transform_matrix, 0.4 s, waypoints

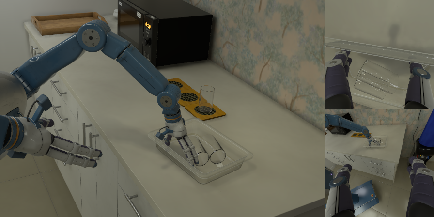R 549 -254 421, 28 82 -50, 91 -40 -13, 126, tips 0 -75 146, 12 74 147, -12 74 147. L 662 319 47, 23 4 -97, -82 55 -17, 126, tips 0 75 145, 12 -74 147, -12 -74 147. Camera 924 -896 892, -24 85 -47, 95 30 6
right matrix: 0.304 0.909 0.284 0.549 0.419 -0.395 0.818 -0.254 0.856 -0.130 -0.501 0.421; gripper: 0.126; thumb: 0.000 -0.075 0.146; index: 0.012 0.074 0.147; middle: -0.012 0.074 0.147
left matrix: -0.532 -0.815 0.228 0.662 -0.832 0.553 0.036 0.319 -0.155 -0.171 -0.973 0.047; gripper: 0.126; thumb: 0.000 0.075 0.145; index: 0.012 -0.074 0.147; middle: -0.012 -0.074 0.147

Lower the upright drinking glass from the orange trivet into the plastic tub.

right matrix: 0.306 0.906 0.291 0.548 0.414 -0.402 0.817 -0.254 0.857 -0.129 -0.498 0.421
left matrix: -0.532 -0.815 0.230 0.655 -0.832 0.554 0.040 0.303 -0.160 -0.170 -0.972 0.045
